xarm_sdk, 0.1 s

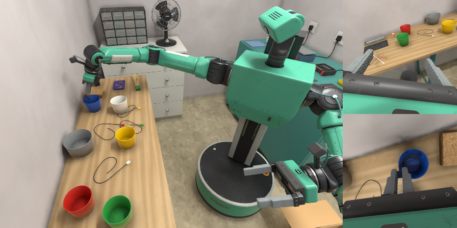R 527 -770 151, 23 -31 -92, -79 -62 1, 11. L 641 90 233, 53 -80 -27, -83 -42 -38, 110. Camera 974 47 693, -64 -42 -65, -55 83 0
right.set_servo_cartesian([526.6, -769.7, 151.5, 179.2, -22.9, -51.7])
right.set_gripper_position(84)
left.set_servo_cartesian([641.3, 90.4, 232.6, -125.3, -62.5, -114.5])
left.set_gripper_position(850)

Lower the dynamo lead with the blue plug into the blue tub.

right.set_servo_cartesian([531.6, -776.7, 135.0, 179.3, -21.3, -51.7])
right.set_gripper_position(0)
left.set_servo_cartesian([641.4, 90.4, 232.4, -125.3, -62.5, -114.5])
